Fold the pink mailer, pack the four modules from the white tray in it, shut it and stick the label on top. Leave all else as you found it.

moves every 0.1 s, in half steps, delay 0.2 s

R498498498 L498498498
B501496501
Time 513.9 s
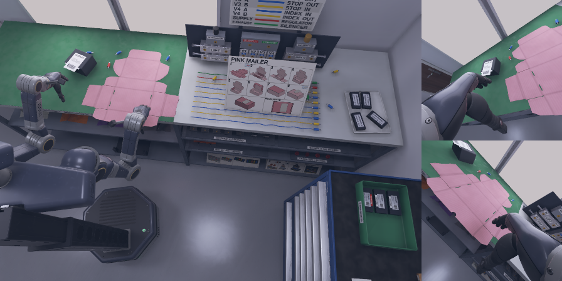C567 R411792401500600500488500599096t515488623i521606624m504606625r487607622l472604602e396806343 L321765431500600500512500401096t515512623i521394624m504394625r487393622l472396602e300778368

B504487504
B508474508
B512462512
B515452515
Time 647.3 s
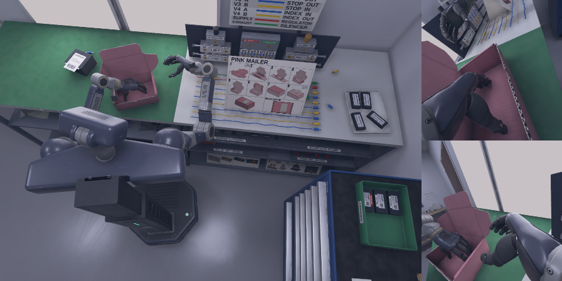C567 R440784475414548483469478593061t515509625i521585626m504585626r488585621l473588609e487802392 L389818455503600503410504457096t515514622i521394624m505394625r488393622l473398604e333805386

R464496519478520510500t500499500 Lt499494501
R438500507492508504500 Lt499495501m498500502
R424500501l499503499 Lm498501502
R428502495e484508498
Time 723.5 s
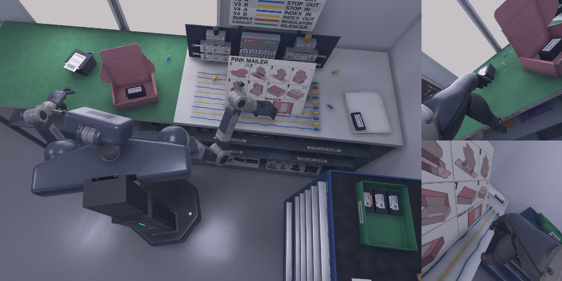C567 R566793410519598502598481507058t515510624i521583625m504583625r488584622l472586609e506807362 L319787424502596526493527404096t514512623i521394624m504394625r488393622l472397603e324814356

hold
R496498500500502498500
hold
hold
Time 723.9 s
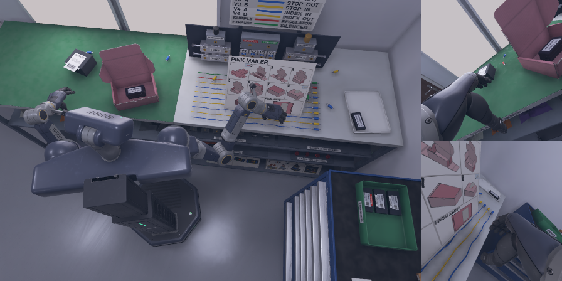C567 R573793406517599500599483502058t515510624i521583625m504583625r488584622l472586609e509804361 L319787424502596526493527404096t514512623i521394624m504394625r488393622l472397603e324814356

R500498498 B500498500
B499493500
B497485501
B495476501
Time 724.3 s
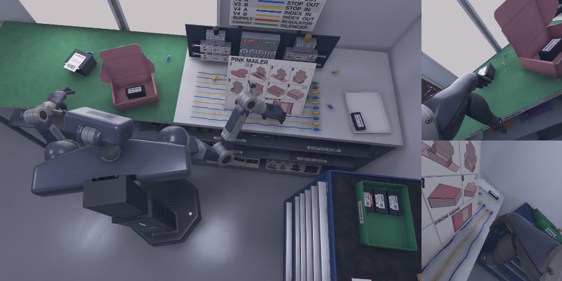C567 R573793406518598500598482501058t515510624i521583625m504583625r488584622l472586609e509805362 L319787424503596526493527404096t514512623i521394624m504394625r488393622l472397603e324814356

B494469501
B492462501
B491455502
B490449502
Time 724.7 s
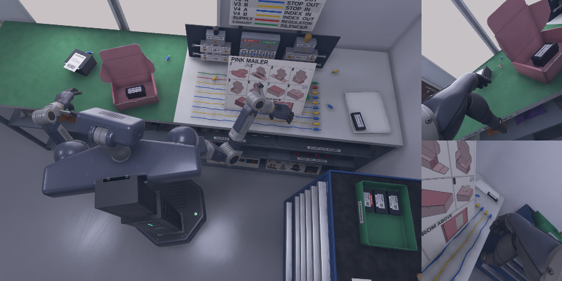C567 R584793406518598500598482501058t515510624i521583625m504583625r488584622l472586609e519805361 L330787423503596527493527404096t514512623i521394624m504394625r488393622l472397603e333814356

B489445502
B488440502
B488436503
B488434503
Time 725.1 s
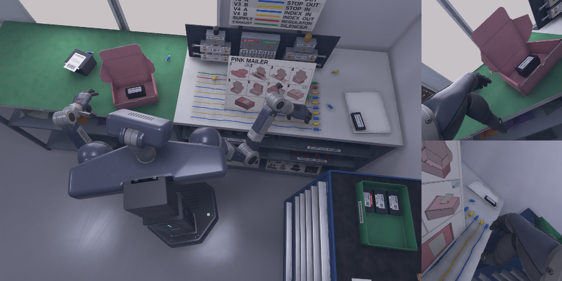C567 R607793405518598500598482502058t515510624i521583625m504583625r488584622l472586609e541805360 L353787421502596526494527404096t514512623i521394624m504394625r488393622l472397603e355814354

B487432503
B486431502
B486432502
B487433503
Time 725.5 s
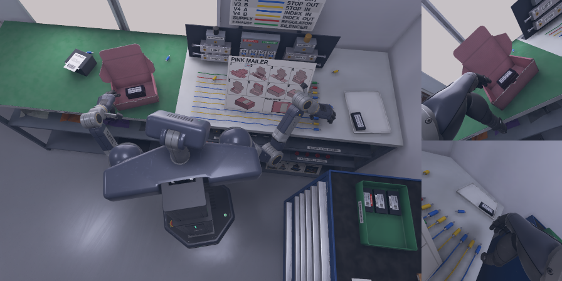C567 R636793406518598500598482503058t515510624i521583625m504583625r488584622l472586609e569805360 L382787419502596526495527404096t514512623i521394624m504394625r488393622l472397603e384814352

B488435503
B488438502
B489442502
B490446502
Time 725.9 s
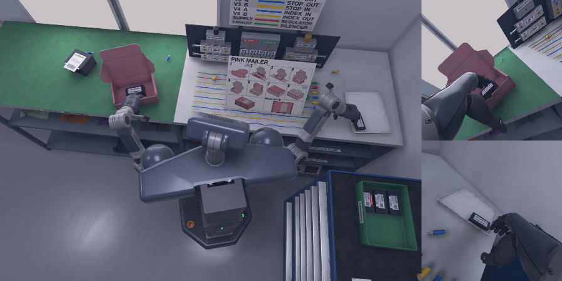C567 R665793405517598500598483503058t515510624i521583625m504583625r488584622l472586609e599805360 L411786417502596527495527404096t514512623i521394624m504394625r488393622l472397603e414814350

B490451502
B491458502
B493465502
B495472501
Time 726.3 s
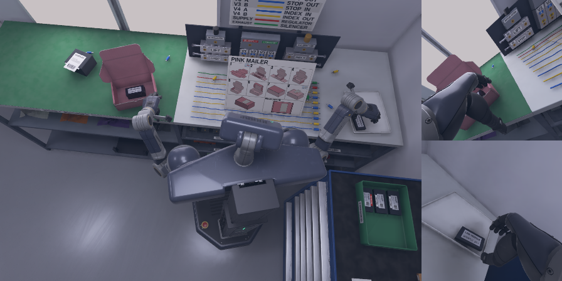C567 R688793406517598500598483504058t515510624i521583625m504583625r488584622l472586609e623804359 L434786416501596526496526404096t514512623i521394624m504394625r488393622l472397603e438814348

B496480500
B498488500
hold
hold
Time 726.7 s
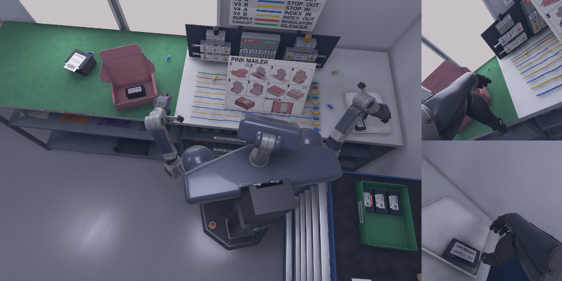C567 R699793406517598501598483504058t515510624i521583625m504583625r488584622l472586609e636805359 L445786416501596526496526404096t514512623i521394624m504394625r488393622l472397603e450814348

R494500502500498502500 B500500500
R486524520498494520500
R481550538499490534500
R481566536499492526500
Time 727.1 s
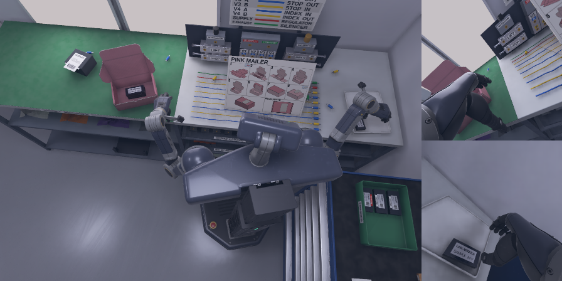C567 R698793407515599501599485506058t515510624i521583625m504583625r488584622l472586609e637804359 L444787415502596527496527404096t514512623i521394624m504394625r488393622l472397603e452814348

R484566522
R490542508
hold
hold
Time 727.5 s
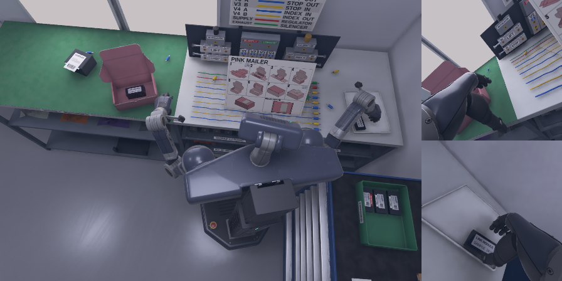C567 R694807414500600500600500510058t515510624i521583625m504583625r488584622l472586609e635806362 L445787416501596526496526404096t514512623i521394624m504394625r488393622l472397603e452814348

hold
hold
hold
R496498498
hold
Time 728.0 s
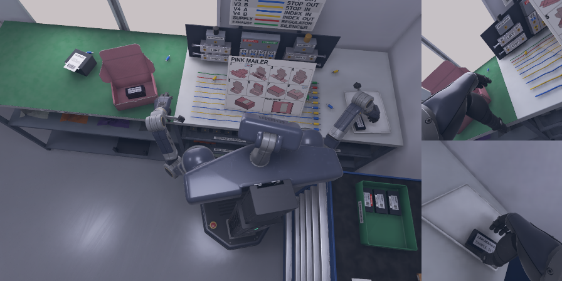C567 R694808414500600500600500510058t515510624i521583625m504583625r488584622l472586609e634807362 L445787416501596527496527404096t514512623i521394624m504394625r488393622l472397603e452814348

hold
hold
R500512498500498500500
R502528498
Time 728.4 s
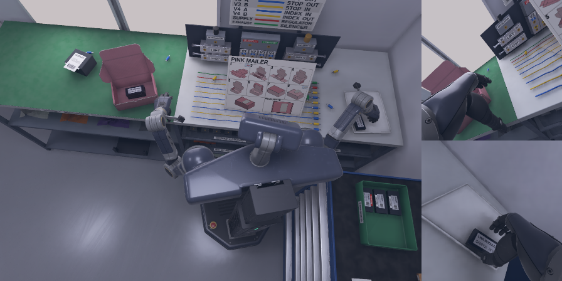C567 R694808414500600500600500510058t515510624i521583625m504583625r488584622l472586609e633807362 L445787415502596527496527404096t514512623i521394624m504394625r488393622l472397603e452814348

R502534498500498500500
R502530498500498500500
R506518498
R510506500
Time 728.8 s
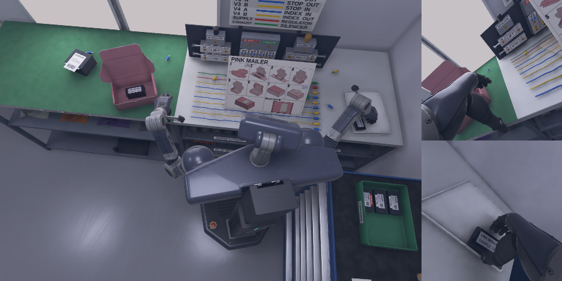C567 R694814414500600500599500511058t515510624i521583625m504583625r488584622l472586609e631809361 L445787415502596527496527404096t514512623i521394624m504394625r488393622l472397603e452814348

R512500500
R510502500
R506506498
R502512498
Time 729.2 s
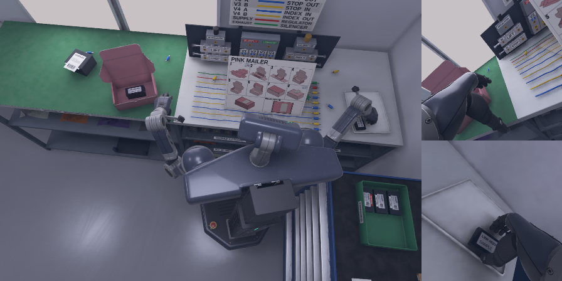C567 R696815414500600500599500512060t515509624i521583625m504583625r488584622l472586609e631809361 L445787415502596527496527404096t514512623i521394624m504394625r488393622l472397603e452814348

Rt501504500
Rt501506500i500496500m500496500r500496500l500495500
Rt500513500i500488500m500489500r500489500l500489500
Rt500513500i500489500
